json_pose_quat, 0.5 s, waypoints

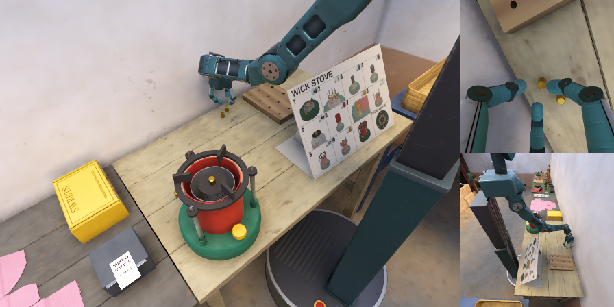R 581 -68 59, 8 -19 -98, -39 90 -21, 33, tips 0 -26 152, 21 12 152, -21 12 152. Base. Camera -82 594 707, 50 -48 -72, -76 -65 -9
{"arm": {"position": [0.581, -0.068, 0.059], "rotation": [0.021, -0.204, 0.974, -0.101], "gripper": 0.033, "thumb": [0.000, -0.026, 0.152], "index": [0.021, 0.012, 0.152], "middle": [-0.021, 0.012, 0.152]}, "base": [0.000, 0.000, 0.000]}

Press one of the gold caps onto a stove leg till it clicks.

{"arm": {"position": [0.581, -0.067, 0.042], "rotation": [0.022, -0.204, 0.973, -0.102], "gripper": 0.036, "thumb": [0.000, -0.027, 0.153], "index": [0.023, 0.013, 0.153], "middle": [-0.023, 0.013, 0.153]}}
